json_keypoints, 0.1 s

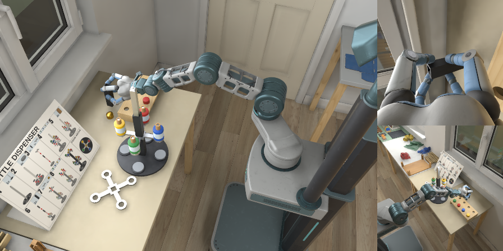R 881 -151 126, 90 -4 -43, -27 72 -64, 41, tips 0 -29 156, 29 0 156, 0 30 156, -30 0 156. Base. Camera 219 819 1281, 16 -60 -78, -96 -29 2
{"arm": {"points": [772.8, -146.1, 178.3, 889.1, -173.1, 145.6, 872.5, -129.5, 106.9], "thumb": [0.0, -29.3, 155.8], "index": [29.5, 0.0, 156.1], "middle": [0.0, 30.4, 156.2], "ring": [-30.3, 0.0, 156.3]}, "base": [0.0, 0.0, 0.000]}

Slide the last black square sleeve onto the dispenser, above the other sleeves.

{"arm": {"points": [760.2, -127.4, 225.3, 874.4, -149.1, 187.6, 861.8, -116.2, 158.5], "thumb": [0.0, -6.5, 144.9], "index": [-4.6, 0.0, 136.9], "middle": [0.0, -4.8, 136.3], "ring": [5.4, 0.0, 135.5]}, "base": [-0.1, 0.0, 0.000]}
